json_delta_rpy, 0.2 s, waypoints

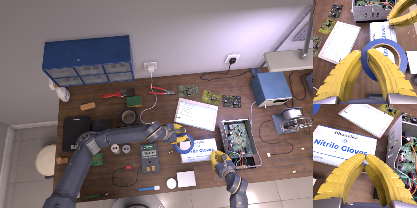R 626 -273 84, 59 46 -67, 61 -79 0, 0. L 640 -67 162, 38 -58 -72, -84 -54 0, 13. Camera 322 -41 1312, 35 15 -93, 39 -92 0

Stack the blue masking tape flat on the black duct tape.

{"right": {"position": {"x": -0.8, "y": 0.3, "z": -2.6}, "rotation": {"roll": 0.0, "pitch": 0.2, "yaw": 0.0}}, "left": {"position": {"x": -22.5, "y": 101.0, "z": -5.8}, "rotation": {"roll": 0.0, "pitch": 0.3, "yaw": 7.9}, "grip": 0.00}}
